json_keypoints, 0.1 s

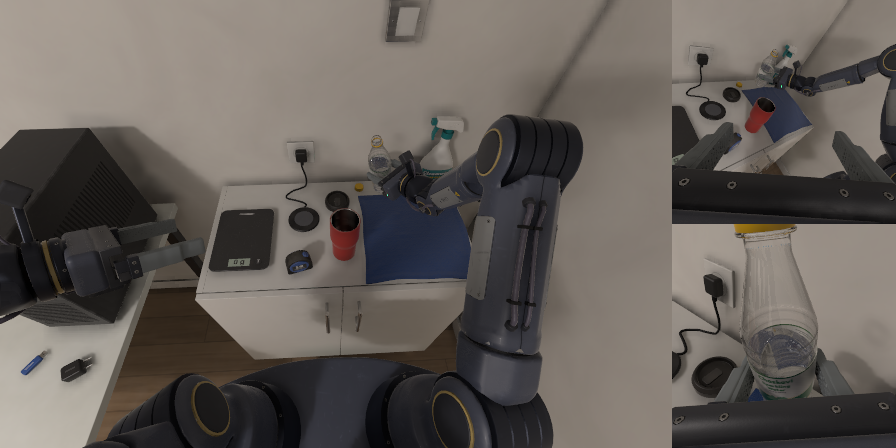R 675 -165 159, 84 42 -35, 52 -81 27, 60. L 293 209 399, 54 -75 -38, -62 -66 43, 110. Camera 46 -4 745, 60 -3 -80, -5 -100 0
{"right": {"points": [574.6, -215.4, 200.7, 653.9, -132.3, 147.7, 695.8, -196.8, 169.6]}, "left": {"points": [227.9, 299.0, 444.7, 252.8, 166.0, 427.0, 333.1, 251.9, 371.6]}}

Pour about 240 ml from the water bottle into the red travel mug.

{"right": {"points": [544.3, -211.9, 201.2, 615.3, -124.7, 146.7, 659.4, -171.0, 174.7]}, "left": {"points": [227.7, 299.0, 444.6, 252.6, 166.0, 426.9, 333.0, 252.0, 371.7]}}
